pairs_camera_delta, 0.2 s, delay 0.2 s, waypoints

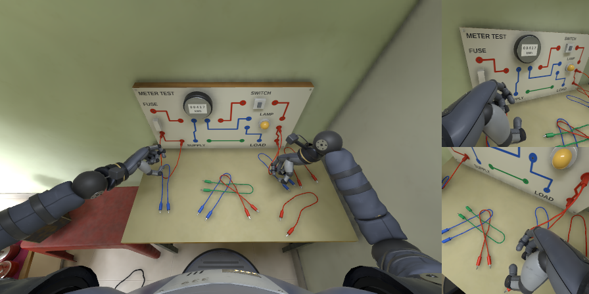R 209 124 620, -36 90 26, -17 -33 93, 16, tips 17 25 107, 17 69 107, 6 44 74, -10 40 66, -22 39 59. L -202 57 595, 67 30 68, 0 92 -40, 16, tips 17 -25 106, 17 -69 108, 7 -43 74, -10 -40 66, -21 -39 60. Base. Head 0 52. Camera 694, 0 -62 -78

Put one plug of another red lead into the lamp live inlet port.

R: position x=-7 y=+12 z=+4 rotation rx=+2.5 ry=-7.2 rz=-5.1 grip=+1 thumb thumb_x=+0 thumb_y=+0 thumb_z=+0 index index_x=+0 index_y=+0 index_z=+0 middle middle_x=+0 middle_y=+0 middle_z=+0 ring ring_x=+0 ring_y=+0 ring_z=+0 little little_x=+0 little_y=+0 little_z=+0 | L: position x=+0 y=-1 z=+0 rotation rx=+0.0 ry=+0.1 rz=-0.2 grip=+1 index index_x=+0 index_y=+0 index_z=+0 middle middle_x=+0 middle_y=+0 middle_z=-1 ring ring_x=+0 ring_y=+0 ring_z=+0 little little_x=+0 little_y=+0 little_z=+0 | head pan=-0.1 tilt=+0.0
